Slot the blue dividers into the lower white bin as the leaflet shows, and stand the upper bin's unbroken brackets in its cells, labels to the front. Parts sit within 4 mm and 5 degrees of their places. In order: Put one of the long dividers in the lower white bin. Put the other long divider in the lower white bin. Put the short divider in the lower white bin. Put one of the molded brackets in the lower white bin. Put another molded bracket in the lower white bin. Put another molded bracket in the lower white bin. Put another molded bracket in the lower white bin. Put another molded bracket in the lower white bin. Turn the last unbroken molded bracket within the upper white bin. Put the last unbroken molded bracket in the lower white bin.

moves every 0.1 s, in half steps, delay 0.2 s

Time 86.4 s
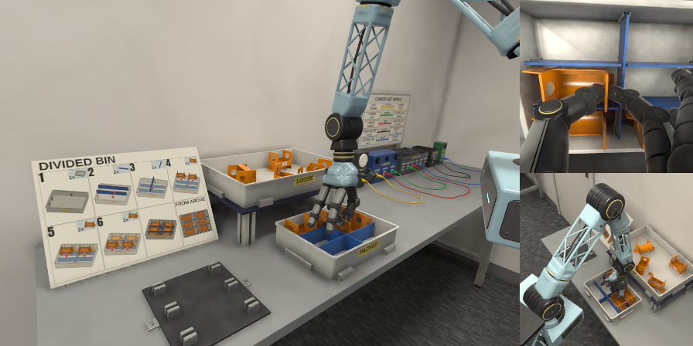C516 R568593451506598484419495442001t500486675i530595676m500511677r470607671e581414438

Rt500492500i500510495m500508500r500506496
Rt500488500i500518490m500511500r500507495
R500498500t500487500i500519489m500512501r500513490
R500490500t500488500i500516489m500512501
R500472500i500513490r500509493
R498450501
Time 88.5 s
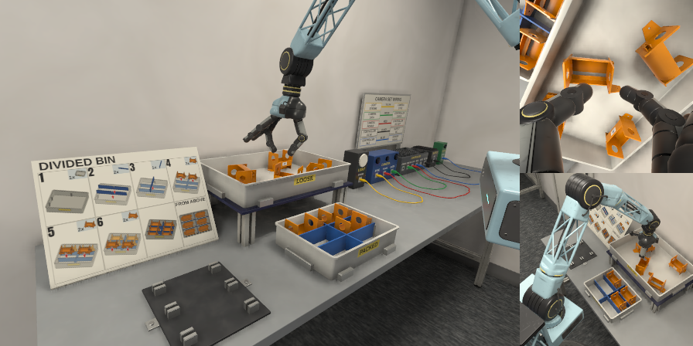C516 R519549496490599504409489540038t500468676i530624657m500529678r470623659e574406417

hold
hold
hold
R500504500t500501500m500498500r500502498
R500508500t500504500m500495500
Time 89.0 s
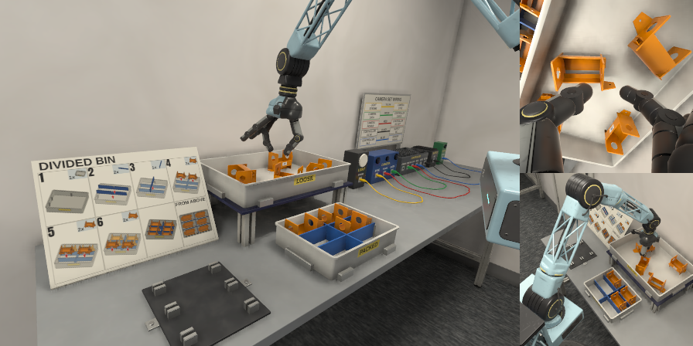C516 R519549497490599505410488541038t500468676i530624657m500529678r470623659e573407417

R500518500m500495500
R498528501t500504500m500495500e486514508
R498538501t500504500m500495500e484518513
R500544500499502503500t500504500m500495500e486520517
R503542501t500504501m500495500e487518516
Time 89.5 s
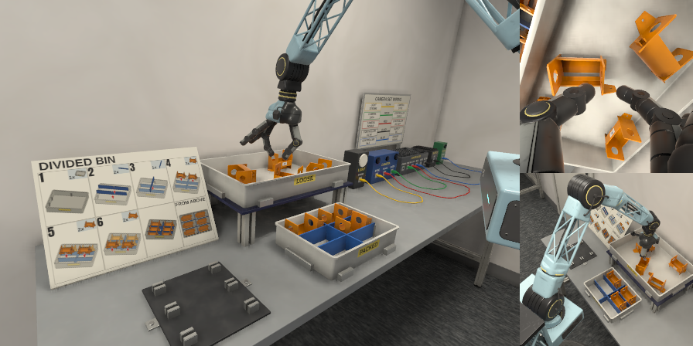C516 R518555497490599505410488541027t500473675i530624657m500523678r470622659e571410419

R503534501500500500500t500504501m500495500e488516514
R500520500t500505500m500495500
R500510500t500506500m500495500
R500504500t500506500m500494500
Rt500505500m500494500
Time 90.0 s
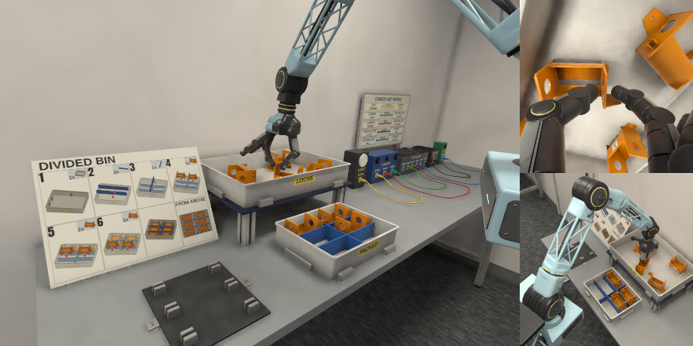C516 R519562497489599505410488542012t500480676i530624657m500515678r470622659e568413422

Rt500506500m500494500
Rt500506500m500494500
R500498500t500505500
Rt500503499m500496498
Rt500507496i500496503m500487493r500499500
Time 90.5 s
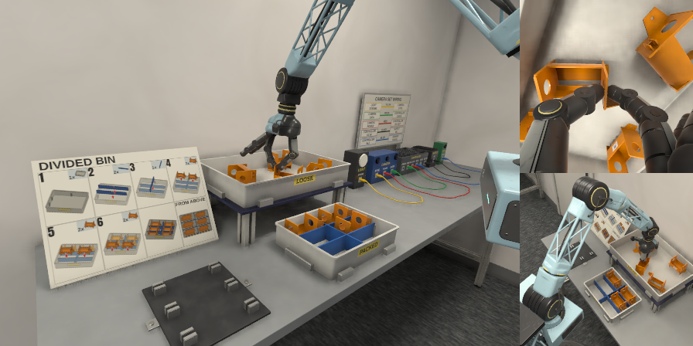C516 R519563497489599505410488542000t500486677i530624657m500509679r470622659e568413422

Rt500512494i500493506m500480489r500496503
Rt500514493i500492506m500478488r500493506
Ri500492506r500494505
Ri500492506m500479490r500495503
R500494500i500492505r500496503
R500484500i500492505r500498501
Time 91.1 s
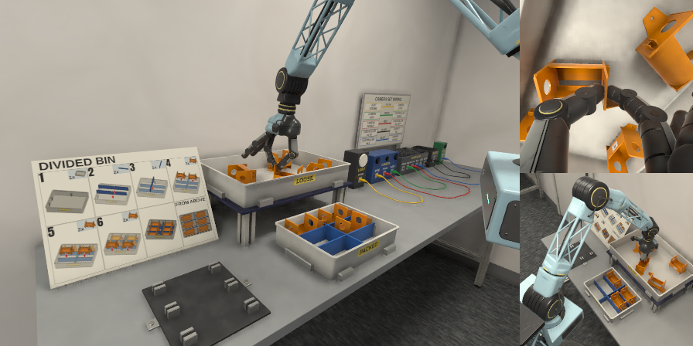C516 R519563497489599505410488542000t500487675i530615665m500507678r470613667e568413422

R500460500i500492505r500501499
R501436497500502500500i500492505m500479489
R507414491500510500500i500492505r500497502
R514406481499520498500i500493504r500495503
R525412461499540498500
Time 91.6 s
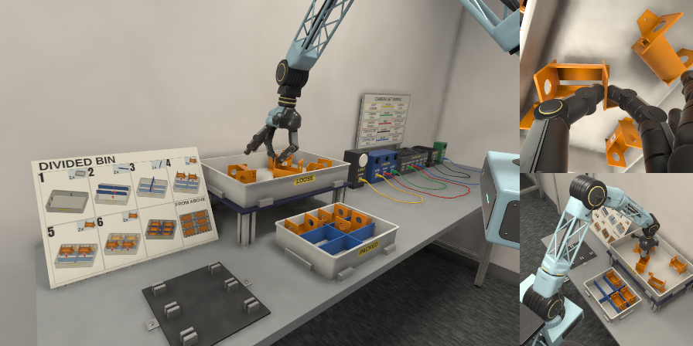C516 R519552496489599505410488543000t500487675i530602673m500507678r470608670e573407417

R535424444499558498500
R540446435499568498500i500499500r500498501
R542468434499570498500
R543488432498572496500i500499500r500498501e508480423
R546504428498576496500i500498501r500498501e501486426
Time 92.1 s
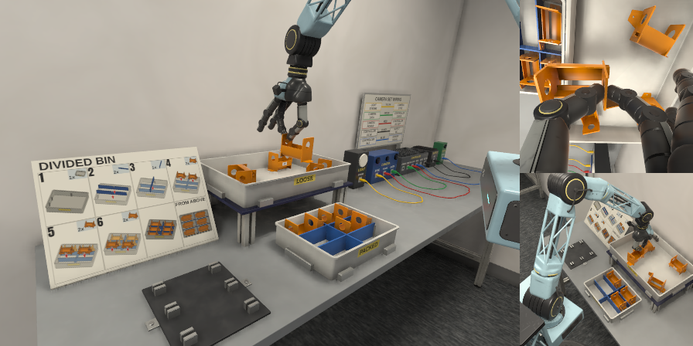C516 R527533484492599509440488579000t500487675i530597676m500507678r470603673e581395396

R548520423499580498500e495492432
R551546420499584498500
R553572419498586496500i500499500r500498501
R552590417497586497500
R553598419497586499500
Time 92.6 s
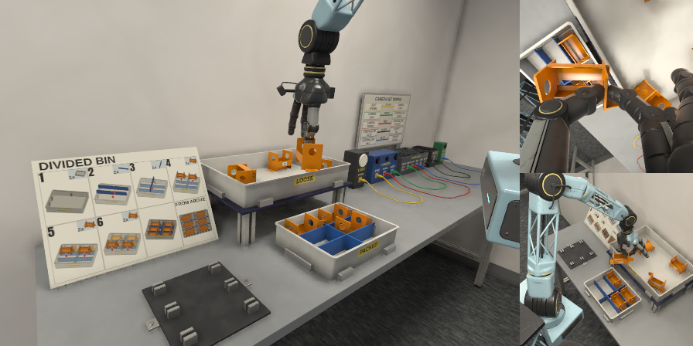C516 R541539464500599510509490599000t500487675i530595677m500507678r470601674e579394379

R552600423500582500500
R545596433500572500500
R532586452500552500500
R521572472498530501500e455536517
R510546487498512501500e472524516
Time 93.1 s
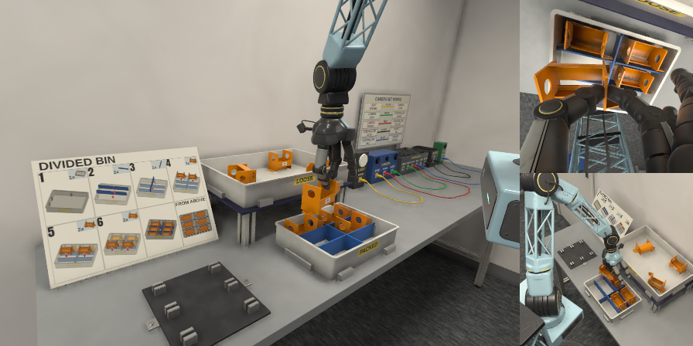C516 R554567443507600506576491565000t500487675i530594676m500507678r470599675e563404374

R502522495e488510512
R499504498500500500500
R500500500
hold
hold
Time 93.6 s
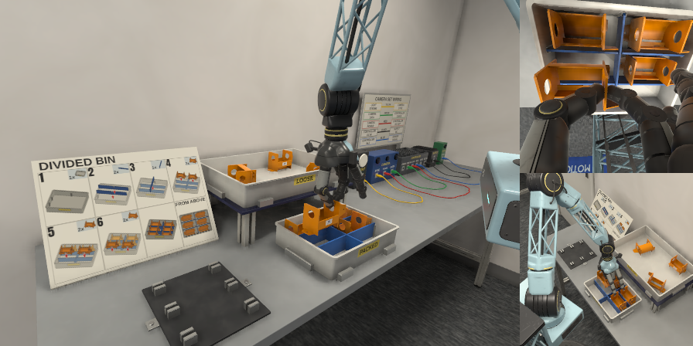C516 R555574441508600505579491560000t500487675i530594676m500507678r470599675e559408376

R501502502
R500508500
R500522500
R500536500501498502500
R500548500
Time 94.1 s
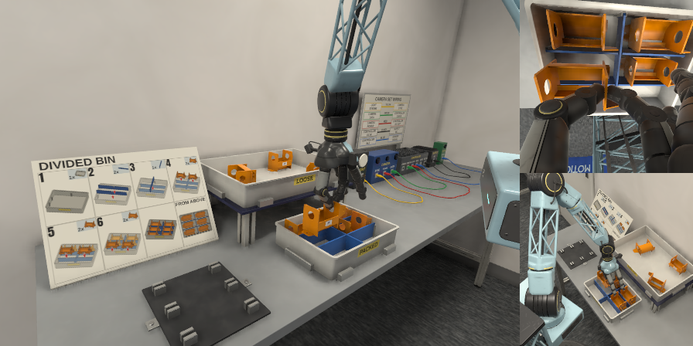C516 R555577441508600505579491560000t500487675i530594676m500507678r470599675e557409378

R500554500
R500554500
R500546500
R502534499
R500522500
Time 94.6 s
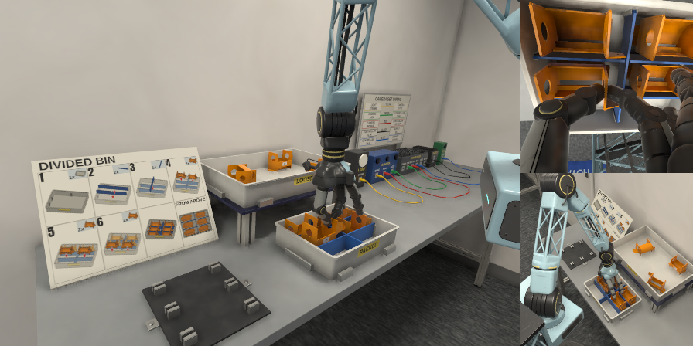C516 R555591441507600505579491561000t500487675i530594676m500507678r470599675e551416389

R500512500
R500504500
hold
hold
Rt500507497m500489495r500499500
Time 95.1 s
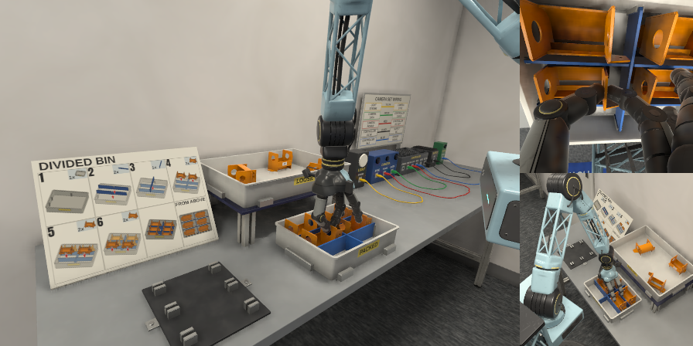C516 R555593441507600505579491561000t500487675i530594676m500507678r470599675e551418393

Rt500501500m500499500r500501500
Rt500499500m500501500r500501500
hold
Rt500499499m500500499r500499500
Rm500500499
Rt500495500i500502499m500505500r500501499
Rt500490500i500515492m500512500r500513492
R500494500t500488500i500517491m500514500r500516490
R500484500t500488500i500517490m500513500r500519487
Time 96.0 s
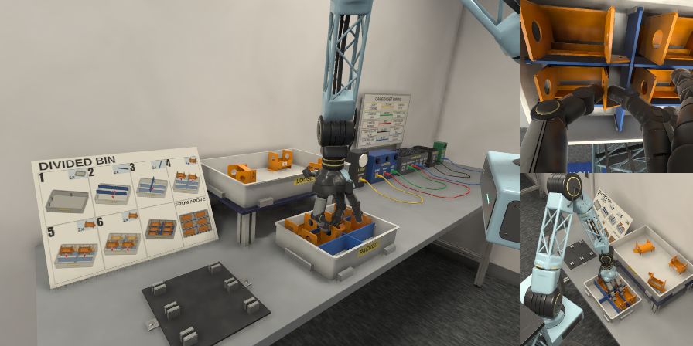C516 R555593441507600505579491561010t500481676i530598675m500514678r470602673e551418393

R500458500t500489500i500515490m500510500r500514490
R500434504t500494500i500513490r500509493
R500414520502498499500i500509492r500504496
R500404541504494500500i500505495r500502498
R501400578505486502500r500502498
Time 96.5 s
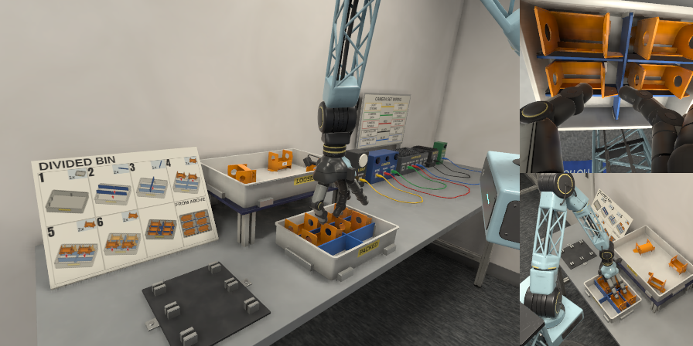C516 R555580443506600506579491561037t500468676i530622659m500529678r470623659e557410383

R503400610506482504500i500502499e549464508
R502406632509480505500e544470527
R501414636509478507500e535478542
R502438632509478507500e518492553
R502464627509480507500e511504567
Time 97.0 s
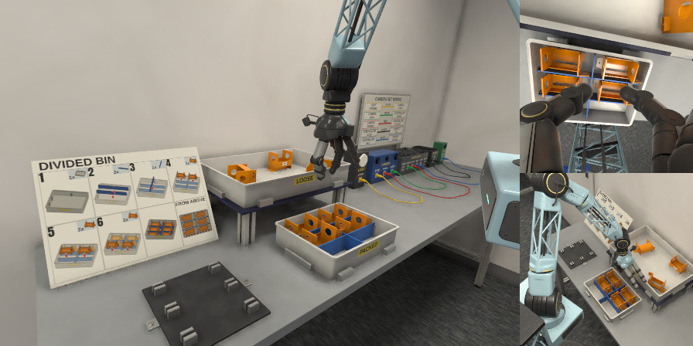C516 R555554471500599513568491573038t500468676i530625657m500529678r470624657e570400386

R502484617507482506500
R502494606507482506500
R502500577507486506500
R501500543
R499500518503498503500
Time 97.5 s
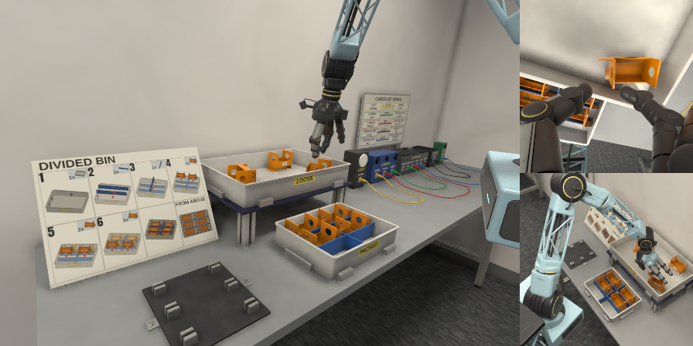C516 R555549501492598518555489583038t500468676i530625657m500529678r470624657e572403404

hold
hold
hold
R499502498
R500508500t500503500m500496500
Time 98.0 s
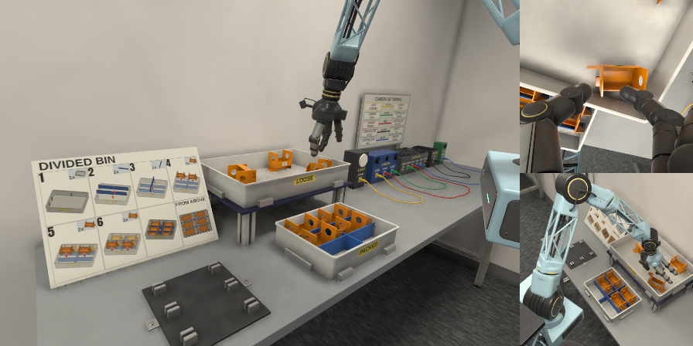C516 R555549503491598519555489583038t500468676i530625657m500529678r470624657e573403406

R503518501t500504500
R503528501500502500500t500504500m500496500
R502538499t500504500m500496500
R502542499t500504500m500496500
R503540501t500504500m500496500
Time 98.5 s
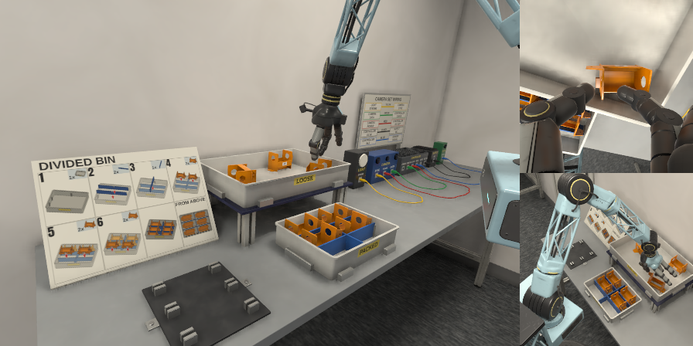C516 R555555503491598519555489583029t500472675i530625657m500524678r470624657e571405409

R500534500t500504500m500496500
R500522500t500504500m500496500
R499510498t500504500m500496500
Rt500504500m500496500
Rt500504500m500496500
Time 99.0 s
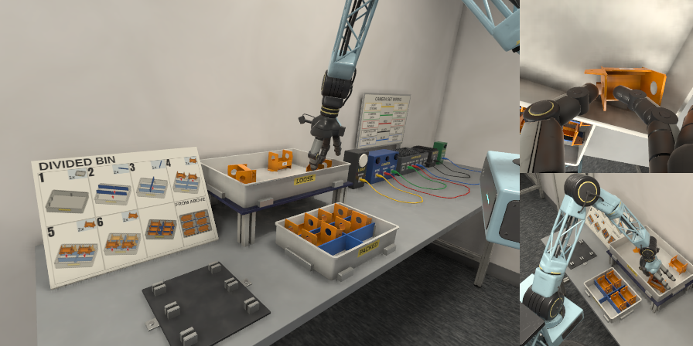C516 R555563503491598519555489582018t500478675i530625657m500519678r470624657e569408414

Rt500504500m500496500
Rt500504500m500496500
Rt500504500m500496500
Rt500504500m500496500
Rt500504500m500496500
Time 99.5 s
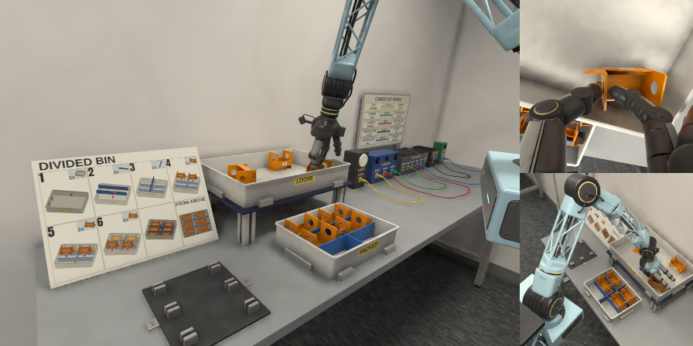C516 R555563503491598519555489582005t500484675i530625657m500512678r470624657e569408414

Rt500504500m500496500
Rt500504500m500496500
Rt500503499i500499501m500493497r500499501
Rt500508496i500495504m500485493r500493506
R500494500t500512494i500491507m500479489
R500482500t500512494i500492506r500492506
R500458500t500513494i500492506m500479489r500492506
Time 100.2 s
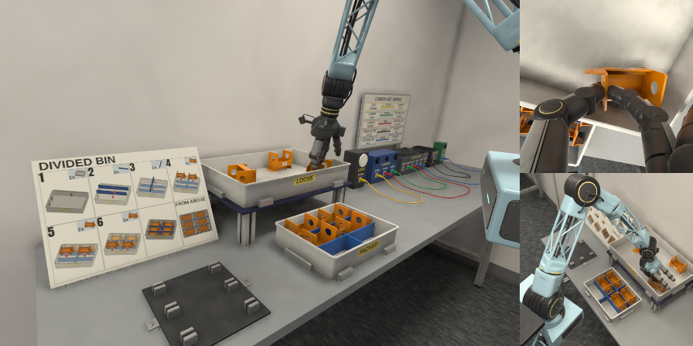C516 R555563503491598519555489582000t500487675i530621660m500508678r470621660e570408414

R501434497500498500500i500492505m500479490r500492506
R500414489500490500500i500492505r500492505e530462448
R503408477500476500500i500492505r500492505e546454446
R507422456499454498500i500492505r500492505e575444457
R510444437499434498500i500492505r500492505e594442471
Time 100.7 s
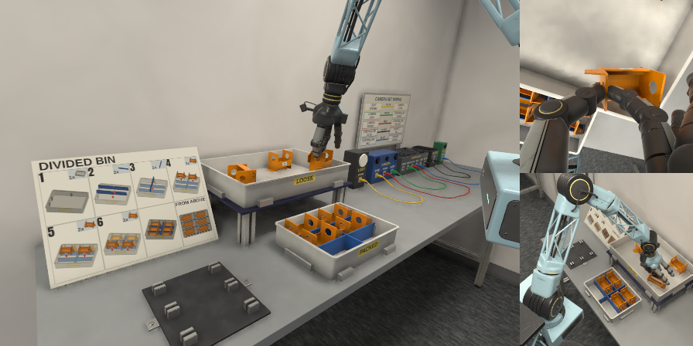C516 R556544500489598519548489587000t500488675i530608669m500508678r470607670e577399403

R513470429500422500500i500492504r500493504e593452484
R513490423500416500500i500493503
R512498421500416500500
R512500421500416500500i500497502r500498501
R511500419498414501500
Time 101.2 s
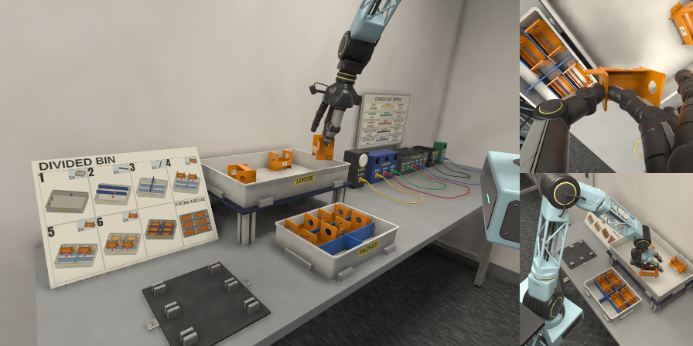C516 R558536483481598510487487598000t500488675i530597675m500508678r470599675e601387398

R510500417498412501500
R510502417498412501500
R510504417498412501500
R510518417498412501500
R509536420498412501500
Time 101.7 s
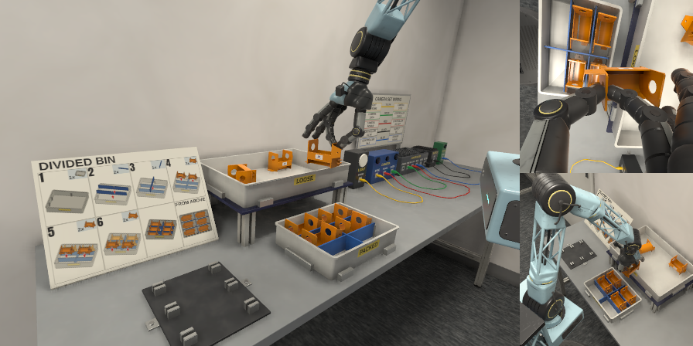C516 R562536461478597494420486558000t500488675i530595677m500508678r470598675e612383396

R509562418498412501500e463514520
R509582420498414501500
R508594421498418501500
R510598426498422501500
R508592442498438501500
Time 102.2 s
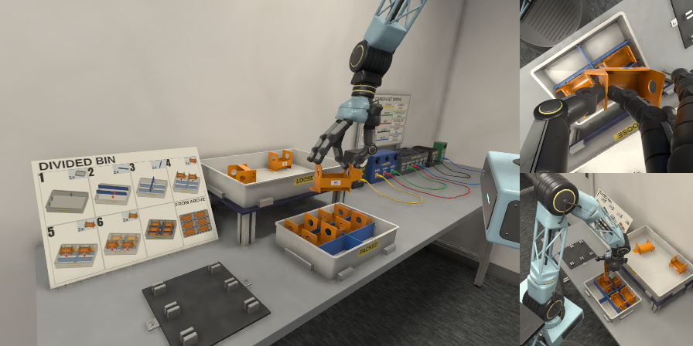C516 R564552438489597480403485480000t500488675i530595677m500508678r470598675e603387402

R505582461498460501500
R502558480498480501500
R501530493
R501510497501498502500
R502502499501500502500
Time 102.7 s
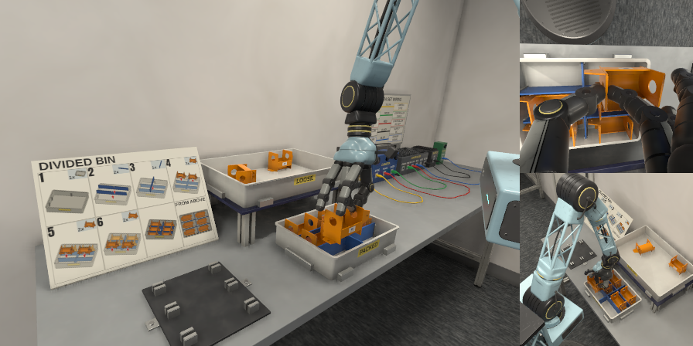C516 R566573427499597476420485443000t500488675i530595677m500508678r470598675e590396415

hold
hold
R500502500
R500508500
R498522501501502502500
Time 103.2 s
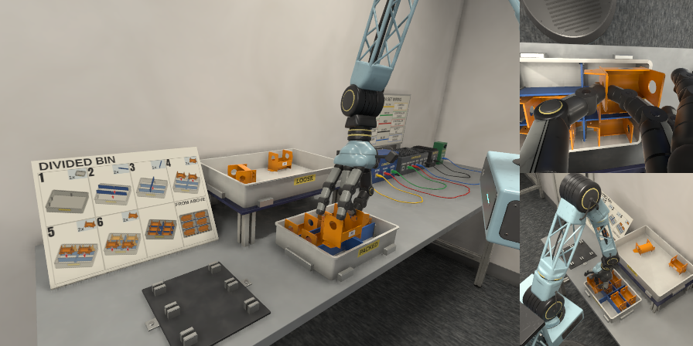C516 R566573427498597476420484442000t500488675i530595677m500508678r470598675e590397416

R498536501
R501548502e475534548
R501554502e473542555
R500554500e480542556
R500548500e487540551
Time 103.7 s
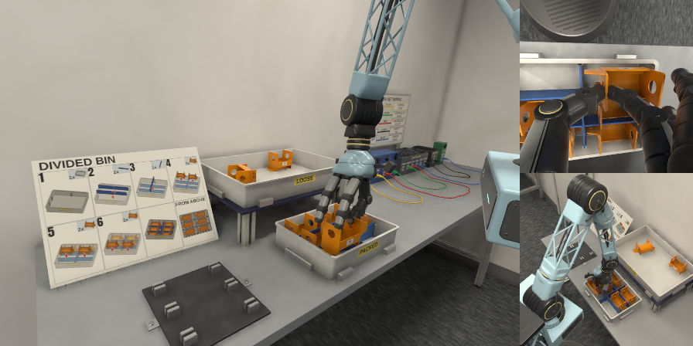C516 R566584427497597477419484443000t500488675i530595677m500508678r470598675e584404426

R500534500e492528538
R500522500e498518527
R500510500e500510515
R500504500e501504508
Re502502504
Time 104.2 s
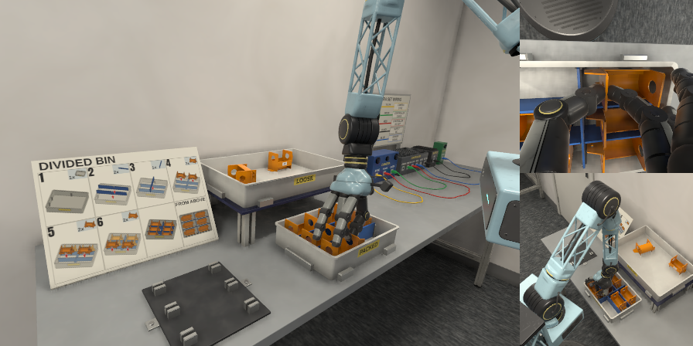C516 R566593427497597477419484443000t500488675i530595677m500508678r470598675e582411435

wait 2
Rt500506497m500489495
Rt500499500m500499500
Rm500501500
hold
Rt500499500m500501500
hold
Rt500495500i500502499m500505500r500502499
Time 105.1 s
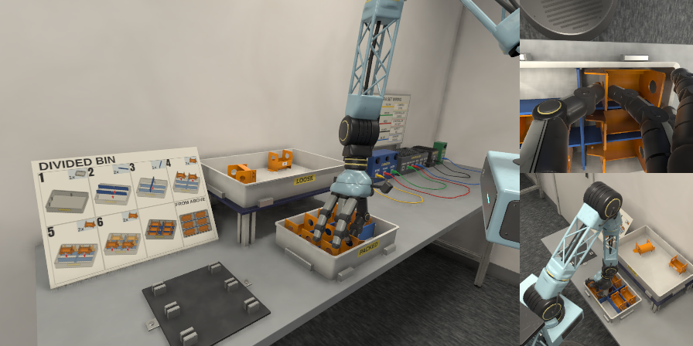C516 R566593427497597477419484443002t500485675i530595677m500511678r470598675e582411435

Rt500490500i500515491m500511499r500514492
R500496500t500488500i500521488m500513499r500516490
R500488500t500487500i500522486m500513500r500515490
R500468500t500489501i500515489m500511501r500513490
R498446501t500493501r500511491e516456441
R492424506500506500500t500497500i500505496r500508493e524442418
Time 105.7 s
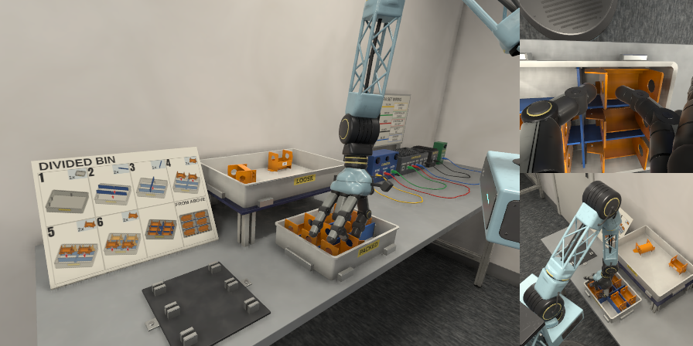C516 R566589427497597477419484443032t500471676i530619662m500526678r470616664e583408432

R478410516502514499500m500501500r500505496e532438406
R450402536503530501500i500505496e530444407
R426404555504548500500e523458416
R407410568506558498500
R399418573506564498500
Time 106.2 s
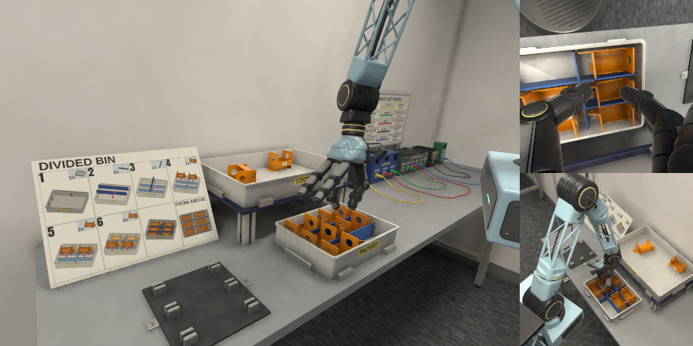C516 R556566434491598480409484462038t500468676i530624658m500529678r470625657e591394409

R393438576508566499500i500502498
R391462577508568499500
R389482577507568497500
R388494578507568497500i500503497e411542479
R388500578509568496500
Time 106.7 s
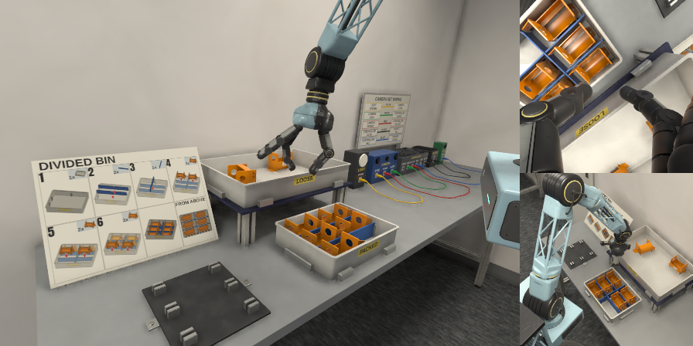C516 R528551455485599493403487521038t500468676i530622659m500529678r470625657e583395400

R388502578509568496500
R393502576507566497500
R397502574507564495500
R404502567507558495500e405586482
R414502558505552496500e417584490
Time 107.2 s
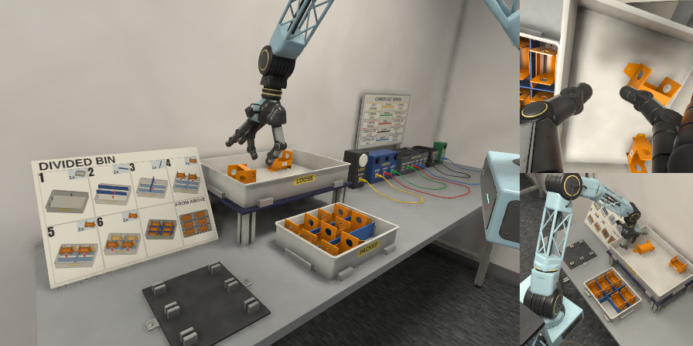C516 R499550475491599506433489574038t500468676i530622659m500529678r470625657e556412394

R438502544504538498500
R465502526503520501500
R487502510503508501500
hold
hold
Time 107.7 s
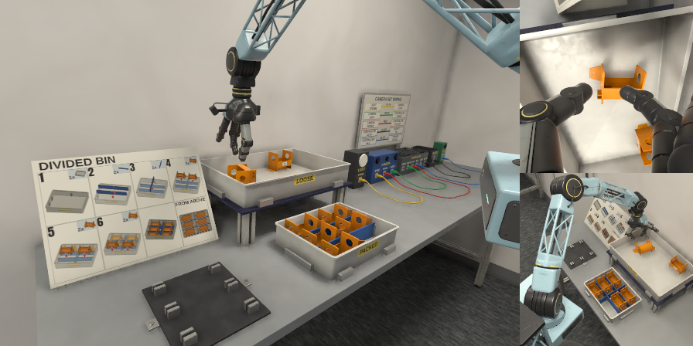C516 R485551485496599510458489590038t500468676i530622659m500529678r470625657e543427393

hold
hold
hold
R501504502t500502500i500502498m500497500
R501510502t500505500m500495500
R503522501m500495500
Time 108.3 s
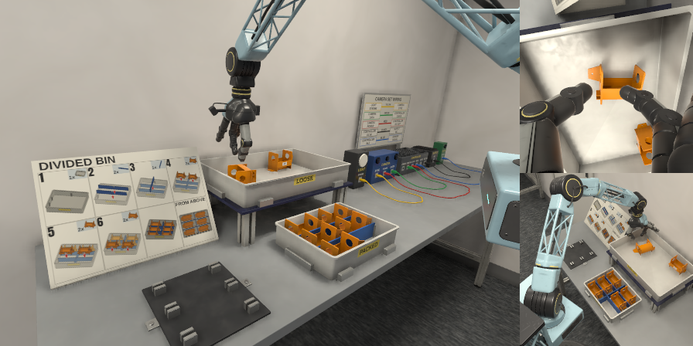C516 R485551485495599510458489590038t500468676i530622659m500529678r470625657e543427393

R503536501499500503500t500504500i500503497m500495500
R503548501t500504500m500495500
R503554501t500504500m500495500
R500550500t500504500m500495500
R500542500t500504500m500495500
